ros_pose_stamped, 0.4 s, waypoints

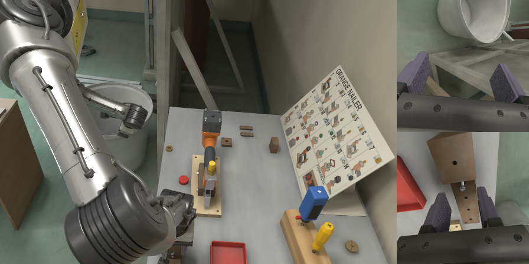R 296 -373 91, 0 0 -100, -99 17 0, 42. L 161 236 -11, -25 65 -72, 38 75 54, 94. Base. Camera 236 -800 891, 16 72 -67, 99 -14 8
right_pose: {position: {x: 0.2964, y: -0.3728, z: 0.0907}, orientation: {x: -0.644, y: 0.765, z: -0.001, w: 0.002}}
right_gripper: {position: 0.0422}
left_pose: {position: {x: 0.1613, y: 0.2358, z: -0.0109}, orientation: {x: -0.140, y: -0.917, z: -0.324, w: 0.184}}
left_gripper: {position: 0.0940}
base: {forward: 0.0000, left: 0.0000, turn_left: 0.000}

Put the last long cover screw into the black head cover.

right_pose: {position: {x: 0.2959, y: -0.3720, z: 0.0656}, orientation: {x: -0.644, y: 0.765, z: -0.001, w: 0.002}}
right_gripper: {position: 0.0222}
base: {forward: 0.0000, left: 0.0000, turn_left: 0.001}
